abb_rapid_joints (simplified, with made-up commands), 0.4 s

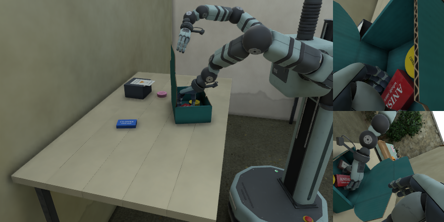R joints 137 53 53 88 30 -49 -107, 543 -209 241, 27 23 -93, 14 95 28, 81, tips 13 -10 103, 18 89 104, 3 90 105, -11 90 102. L joints 117 7 51 98 35 14 -44, 545 -16 21, 16 14 -98, -76 65 -3, 55, tips 12 -6 104, 18 -73 105, 3 -73 105, -10 -74 102. Torso joints 620. Base. Camera 657 1011 525, -2 -89 -45, -100 3 -2
T_ROB_R: MoveAbsJ [136.6,53.0,53.3,87.6,29.8,-49.4,-106.8], v10, fine, tool0;
T_ROB_R: g_MoveTo 80.6;
T_ROB_R: Set_thumb [12.5,-10.3,103.3];
T_ROB_R: Set_index [17.7,89.0,104.3];
T_ROB_R: Set_middle [3.3,89.6,105.3];
T_ROB_R: Set_ring [-10.5,89.9,102.2];
T_ROB_L: MoveAbsJ [117.4,7.4,51.4,98.2,34.6,14.5,-44.3], v10, fine, tool0;
T_ROB_L: g_MoveTo 54.7;
T_ROB_L: Set_thumb [12.3,-5.8,104.3];
T_ROB_L: Set_index [17.7,-73.0,105.1];
T_ROB_L: Set_middle [3.2,-73.3,105.2];
T_ROB_L: Set_ring [-10.2,-73.6,102.0];
Set_torso [620.0];
Set_base [0.0,0.0,0.0];

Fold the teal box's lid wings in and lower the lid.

T_ROB_R: MoveAbsJ [130.1,44.5,52.2,74.3,21.2,-65.4,-117.5], v150, fine, tool0;
T_ROB_L: g_MoveTo 54.8;
T_ROB_L: Set_thumb [12.5,-5.6,104.2];
T_ROB_L: Set_index [17.7,-73.2,105.1];
T_ROB_L: Set_middle [3.3,-73.5,105.2];
T_ROB_L: Set_ring [-10.2,-74.0,102.0];
